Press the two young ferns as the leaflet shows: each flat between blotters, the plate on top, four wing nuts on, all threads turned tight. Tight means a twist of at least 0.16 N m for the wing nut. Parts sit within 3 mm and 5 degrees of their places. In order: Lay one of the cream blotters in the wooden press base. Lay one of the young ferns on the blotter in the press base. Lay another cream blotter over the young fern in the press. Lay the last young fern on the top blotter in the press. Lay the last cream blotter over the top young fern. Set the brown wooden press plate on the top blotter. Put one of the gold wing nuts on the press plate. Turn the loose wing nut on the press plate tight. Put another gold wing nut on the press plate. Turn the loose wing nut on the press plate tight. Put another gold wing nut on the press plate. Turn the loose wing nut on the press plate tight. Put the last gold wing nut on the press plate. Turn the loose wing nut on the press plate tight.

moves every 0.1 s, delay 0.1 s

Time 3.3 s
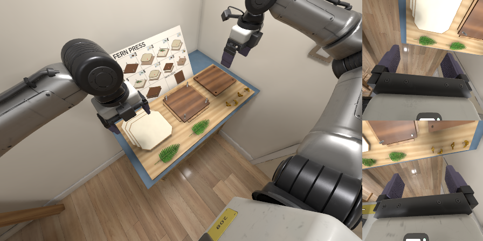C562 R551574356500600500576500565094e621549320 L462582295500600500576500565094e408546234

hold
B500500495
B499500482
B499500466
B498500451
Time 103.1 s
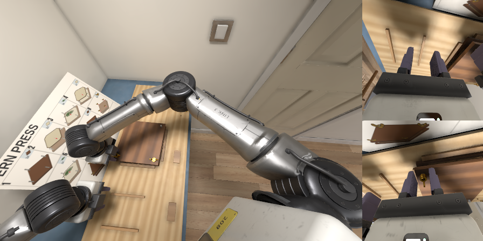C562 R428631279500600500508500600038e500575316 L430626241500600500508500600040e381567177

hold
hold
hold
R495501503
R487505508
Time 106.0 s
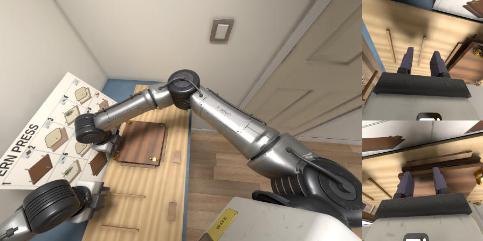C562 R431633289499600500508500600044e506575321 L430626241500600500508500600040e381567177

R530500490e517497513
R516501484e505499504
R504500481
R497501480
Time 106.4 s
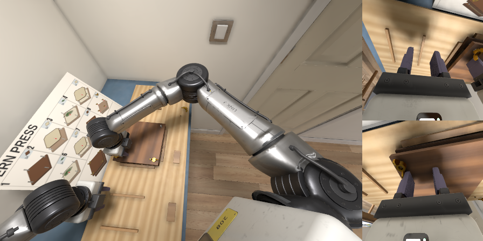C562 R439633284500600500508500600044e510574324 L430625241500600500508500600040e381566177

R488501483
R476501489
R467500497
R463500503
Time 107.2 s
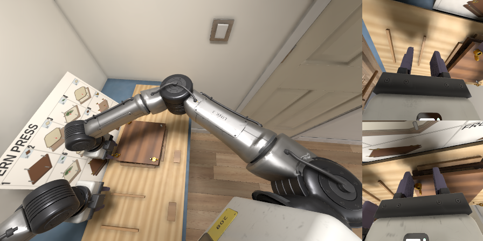C562 R423633285500600499508501600045e498576314 L430625241500600500508500600040e381566177

R512500517
R525499511e520494519
R534500503
R537500497
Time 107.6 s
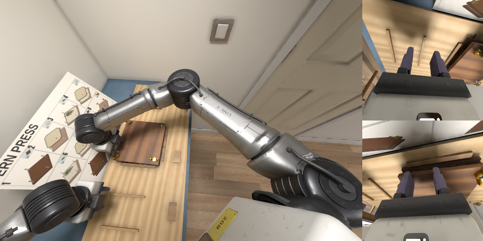C562 R431633289499600500508500600044e506575321 L430625241500600500508500600040e381566177

R531501490
R517500485
R504501481
R497501480
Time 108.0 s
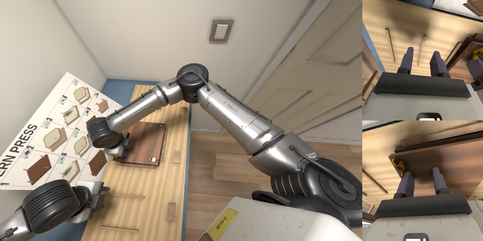C562 R439633284500600500508500600044e510575324 L430625241500600500508500600040e381566177

R496501484
R497500491
hold
hold
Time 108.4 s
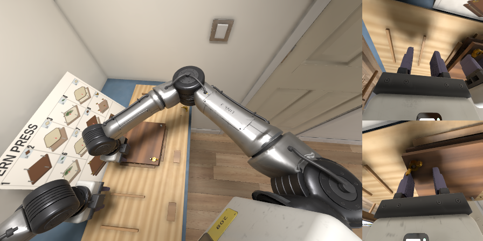C562 R438633280500600500508500600044e507575322 L430625241500600500508500600040e381566177

hold
R485500499
R471500498
R463500501
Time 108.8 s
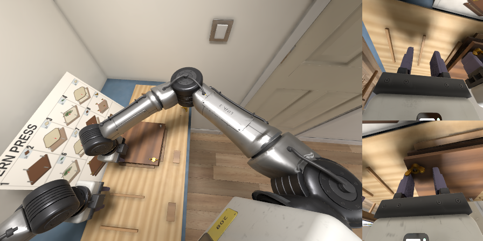C562 R432633280500600500508500600044e503576319 L431625241500600500508500600040e381566177

R465500506
R478500513
R492500518e499498499
R501500520e506496506
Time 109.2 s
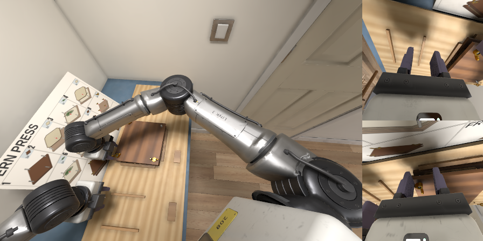C562 R423634284500600499508501600045e498576314 L430626241500600500508500600040e381566177

R507500519
R518500514
R530500507
R536501500
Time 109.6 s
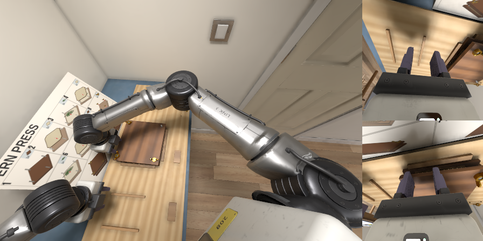C562 R429634289499600500508500600044e505576320 L430626241500600500508500600040e381567177

R536501494
R523500487
R509500482
R499500480e491497494
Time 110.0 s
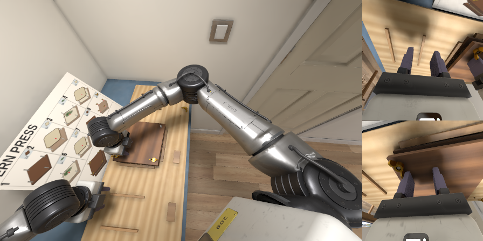C562 R439634285500600500508500600044e510576324 L430626241500600500508500600040e381567177

R494500481
R482500486
R473500493500497500484
R478498496500484500500
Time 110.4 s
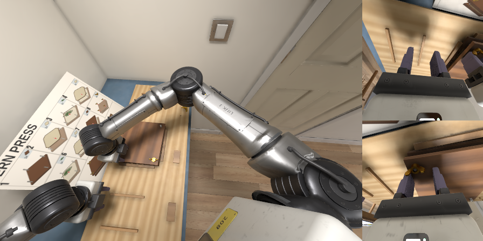C562 R433634280500600500506500600044e503575319 L431625241500600500508500600040e381566177

R490494496500469500463
R499495497500461500500
R501497498500463500500e500495500
R500499499500479500500
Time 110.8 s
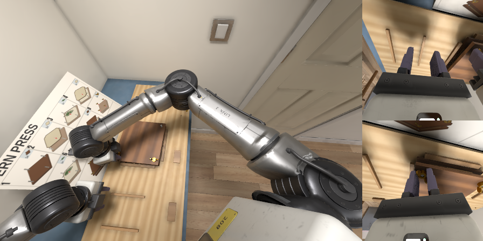C562 R430632278500600500458500591012e501574317 L430625241500600500508500600040e381566177

R500499499500498500500
R500500499500516500500
R500500500500528500500
R500500500500535500500
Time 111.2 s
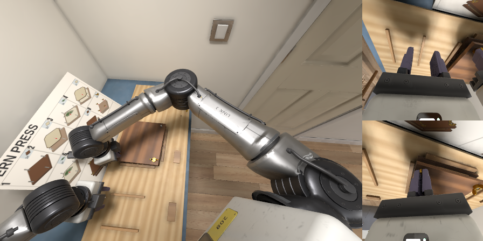C562 R430632278500600500479500598005e501574317 L430625241500600500508500600040e381566177

R500500500500536500500e500500500
R500500500500534500500
R500500500500531500500
R500500500500519500500
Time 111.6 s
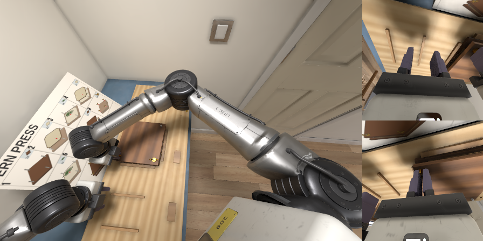C562 R430632278500600500521500598007e501575317 L430626241500600500508500600040e381567177

hold
R500500499500502500500
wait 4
R501500499499502500511
hold
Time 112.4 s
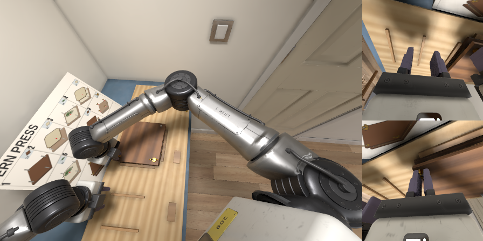C562 R430632278500600500526500596009e501575317 L430626241500600500508500600040e381567177

R500500499500502500500
hold
hold
R500500500
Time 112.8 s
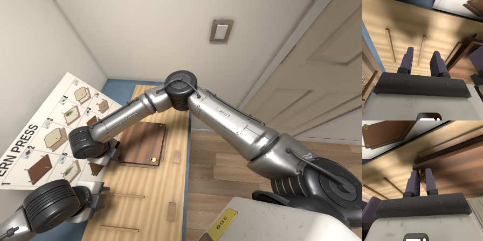C562 R430632278500600500527500596020e501575317 L430626241500600500508500600040e381566177

R501496501
R501490502
R507486507500501500513
R516486515500502500500
